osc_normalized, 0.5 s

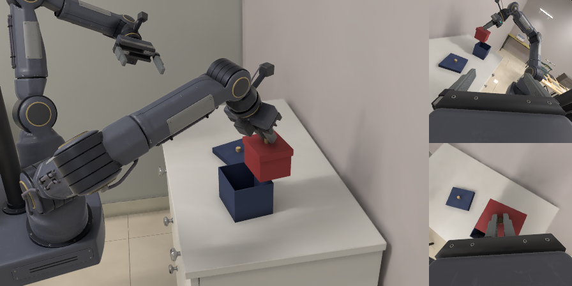R 536 -341 199, 53 26 -81, 45 -89 0, 12. L 379 131 239, -2 -97 -23, -91 -8 40, 110. Base. Camera 50 -1260 757, 32 82 -48, 92 -38 -4

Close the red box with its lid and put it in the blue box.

[-0.046, -0.032, -0.009, 0.003, -0.004, -0.010, 1.00, 0.003, 0.000, -0.001, 0.000, 0.000, 0.000, -1.00, 0.000, 0.000, 0.000]
